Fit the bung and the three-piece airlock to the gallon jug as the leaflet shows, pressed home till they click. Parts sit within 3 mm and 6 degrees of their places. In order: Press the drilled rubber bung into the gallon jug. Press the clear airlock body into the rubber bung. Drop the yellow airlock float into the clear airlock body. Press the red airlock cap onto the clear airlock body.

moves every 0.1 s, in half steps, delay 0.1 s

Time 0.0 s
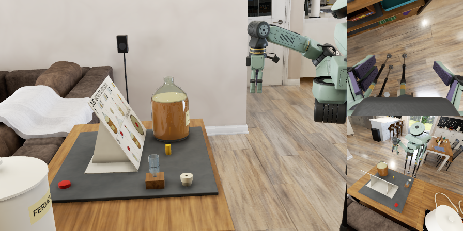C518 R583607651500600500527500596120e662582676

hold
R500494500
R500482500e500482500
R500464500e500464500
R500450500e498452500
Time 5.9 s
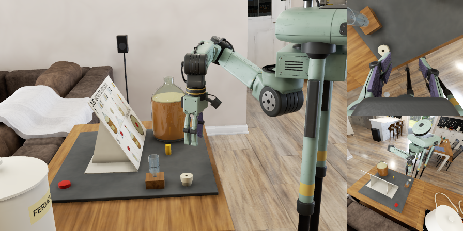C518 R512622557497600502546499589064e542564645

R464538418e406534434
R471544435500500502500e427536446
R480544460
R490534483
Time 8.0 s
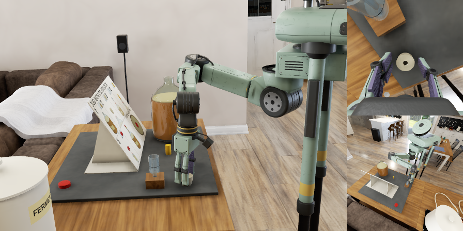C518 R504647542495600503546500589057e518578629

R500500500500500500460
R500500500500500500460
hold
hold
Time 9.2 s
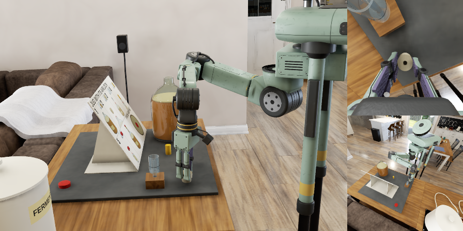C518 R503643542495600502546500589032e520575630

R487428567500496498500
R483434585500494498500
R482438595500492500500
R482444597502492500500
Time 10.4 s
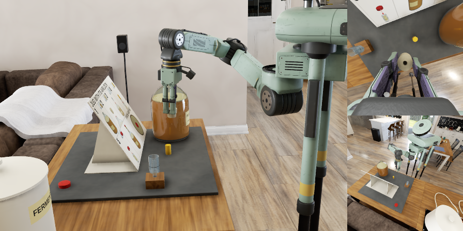C518 R493603595495600501532501595032e558568654

R482440595502494500500e536472500
R482442595502494500500e522486500
R480440596502492500500e512490499
R482442593502492500500e504488496
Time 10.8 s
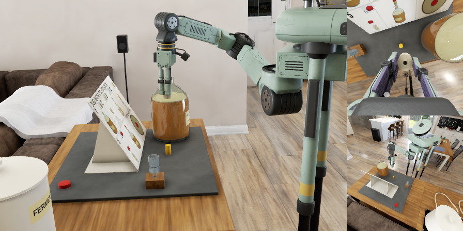C518 R489591615495600501528500596032e566562655

R485446585502494502500e501486494
R486452577502494500500e495486491
R488464559502496500500e493488493
R490476539502498500500
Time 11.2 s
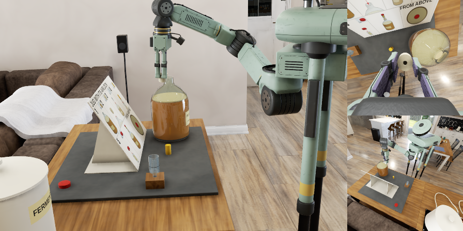C518 R485579633495600501523501597032e566560654

R494488517
hold
hold
R505502513
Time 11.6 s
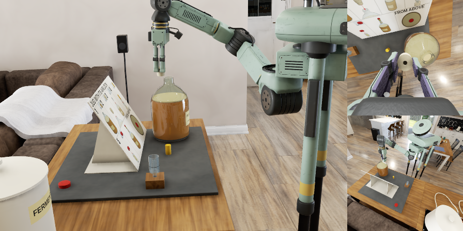C518 R484576638495600501522500598032e565559653

R511502529e524490500
R519502546e538480498
R524502557e538490502
R526506557e531508509
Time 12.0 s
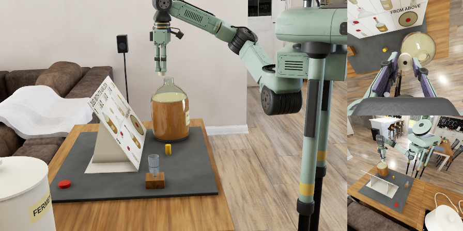C518 R487576645495600501522500598032e571557653

R523512553e525514511
R516518538e519514508
R510520523e513512507
R505522511
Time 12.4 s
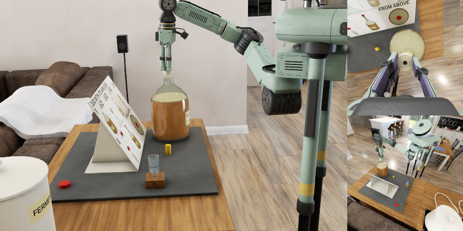C518 R491579654494600501522500598032e574559655

R502520504
R500520500
R500520500
R500520500
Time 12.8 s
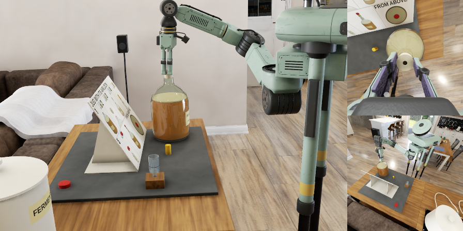C518 R491584655495600501522500598036e576562656

R500520500
R500520500
R500526500
R500526500
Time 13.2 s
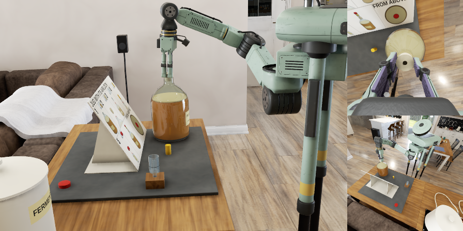C518 R491586655494600502522500598037e576563657

hold
hold
R500510500
R500498500
R500494500e500492496
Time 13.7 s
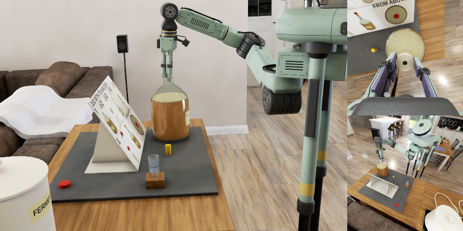C518 R491586655494600501522500598038e576564657

Re500490496
hold
hold
R500494500500500500518
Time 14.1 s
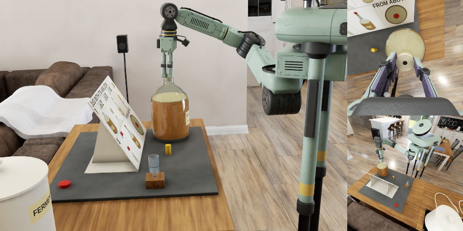C518 R491586655494600501522500598038e577563657

hold
hold
hold
hold
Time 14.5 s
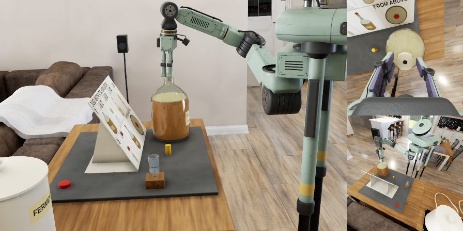C518 R491585655494600501522500598056e577562657

hold
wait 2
R501486492
R502472482500500500503
R500468462
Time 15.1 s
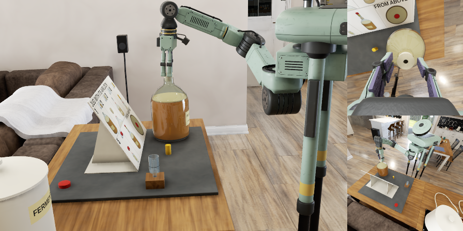C518 R491582654494600501522500598057e576561656

R498480443502498502500
R496494423502498504500e501486494
R496504407500500504500e501488494
R495514395499500506500e494492495
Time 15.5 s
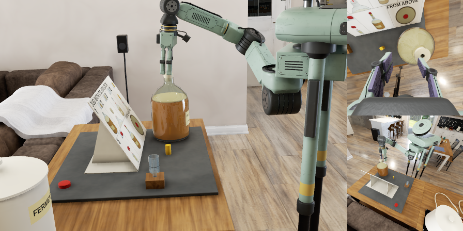C518 R491580641492600502521500598059e576559655

R493522395499500506500e488496497
R491530396499500506500e482496496
R491534393500500504500e477494494
R491538396500500504500
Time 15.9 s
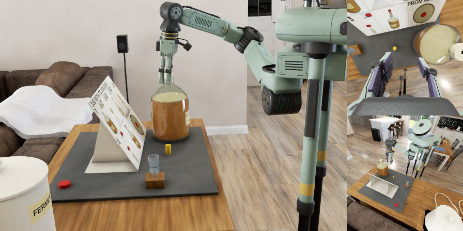C518 R490585619488599503522500598059e574557654

R490542398499500506500
R490544400499500506500
R489544396499500506500e439516492
R489544396499500506500e429516487
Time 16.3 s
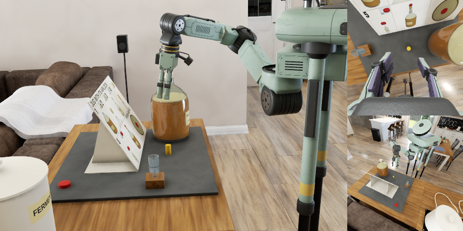C518 R488593598484599504522499598059e566556652

R488544398500498504500e428510480
R490540400502498504500e420518476
R489540396499500506500e417516467
R489540394499500506500e418508457
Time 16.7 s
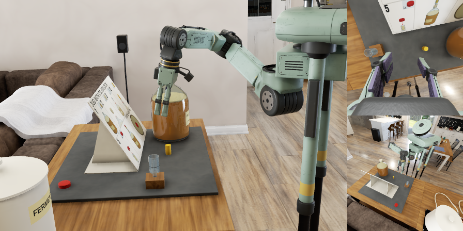C518 R486603573480598505521500598059e546560645

R491536396499500506500e413516451
R491536396499500506500e411518445
R488538402499500506500
R487546414e432510441
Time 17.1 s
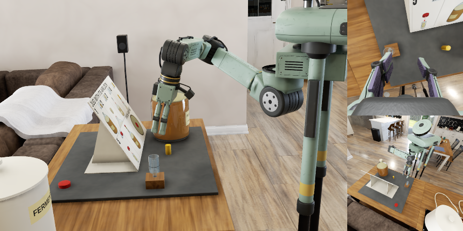C518 R484611552477597505522500598059e529561633

R487548434502500504500e438536455
R488546461e455544473
R490536483e477530490
R494520495e494512499
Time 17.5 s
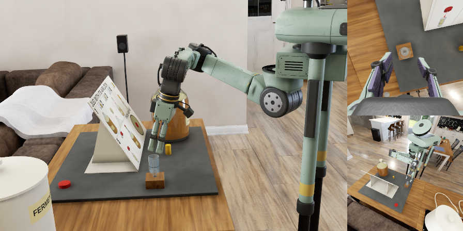C518 R482620542475597506522499598059e520567626

hold
hold
hold
hold
R496512504
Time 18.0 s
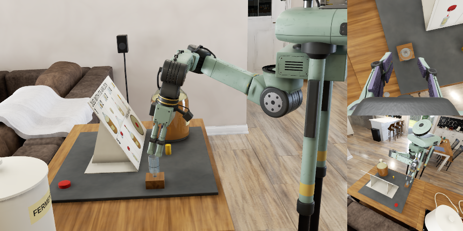C518 R482621542475597506522500598059e519568626

R489526507
R487542507
R485550505
R488546503
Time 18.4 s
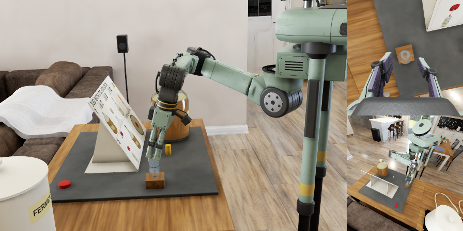C518 R480626543475597506522500598059e518571627

R490536503
R494530501e499510506
R496522502
R498512502
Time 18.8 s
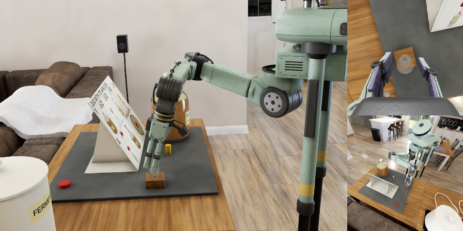C518 R478635544475597506522500598059e517575627

R498504500
hold
R500500500500500500460
R500500500500500500460
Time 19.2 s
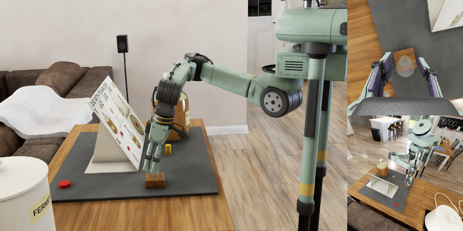C518 R477636544475597506522500598059e517576627

R500500500500500500460
R500500500500500500460
R500500500500500500460
R500500500500500500461
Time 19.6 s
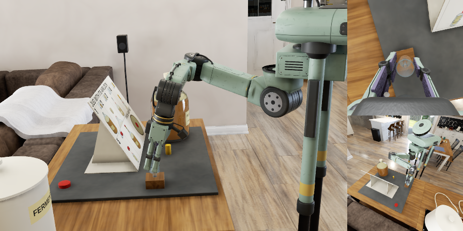C518 R477636544475597506522500598033e517576627

hold
hold
hold
hold
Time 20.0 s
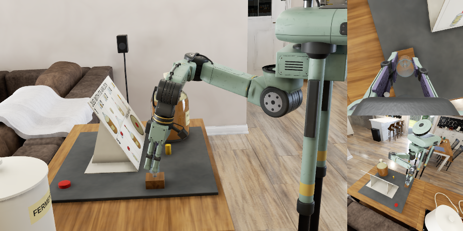C518 R477636544475597506522500598032e517576627

hold
hold
R500482500
R500462500
R502446504
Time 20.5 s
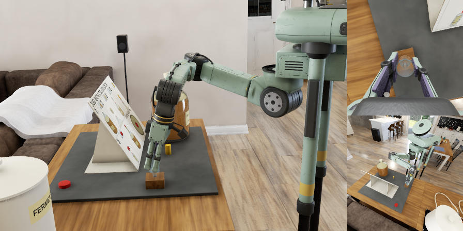C518 R477635544475597506522500598032e517575627

R503436512e517470510
R503428532e532468525
R506424555500500500500e546472539
R510430577e559482552
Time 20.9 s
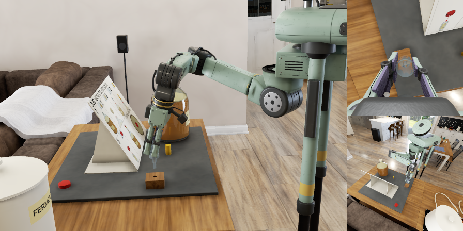C518 R478620548475597506522500598032e524569632

R513438592e568492559
R512446598e570498558
R514450600e573500554
R514452598
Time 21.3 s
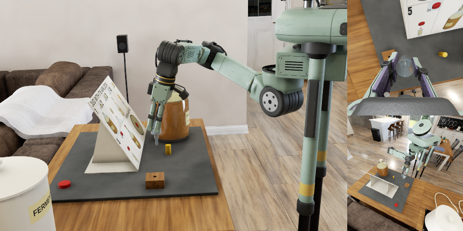C518 R480609565474597505522501598032e534568641

R514450600
R512448598e569498535
R512446598e580474526
R512446594e576472520
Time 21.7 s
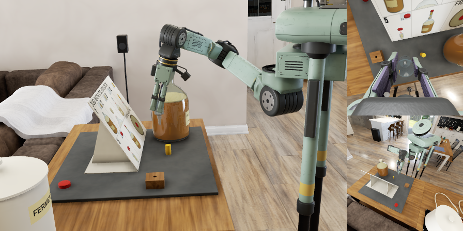C518 R482598586475597505521501598032e549568651

R512446594e565486517
R512446594e551498515
R512446594e555482508
R512446596e562468500
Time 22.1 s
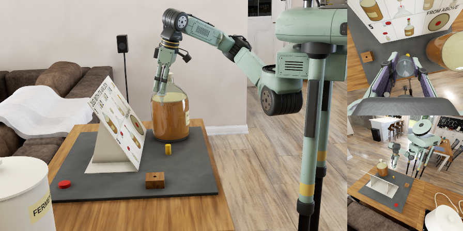C518 R485585608475597505521501598032e566564655

R512448596e550476499
R512448596e536490502
R512450598e526496503
R514454598e520494500
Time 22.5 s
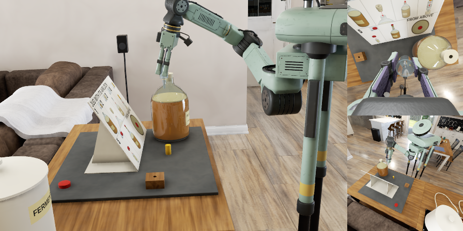C518 R487575626475597505522501598032e574561656

R514458600e514494499
R513466592e512494499
R510476579e510492497
R506492557e517488496
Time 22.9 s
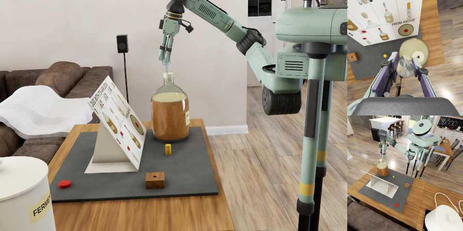C518 R490565648475597505521501598032e578559655

R504506537e523484494
R502508516e519488496
hold
hold
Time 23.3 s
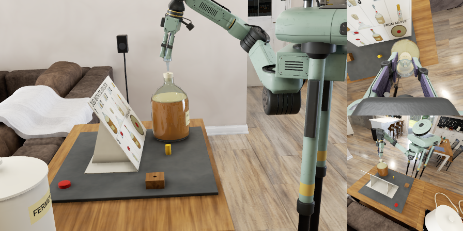C518 R491566655475597506522500598032e581557655

R498506500
R500512500
R500518500
R500522500
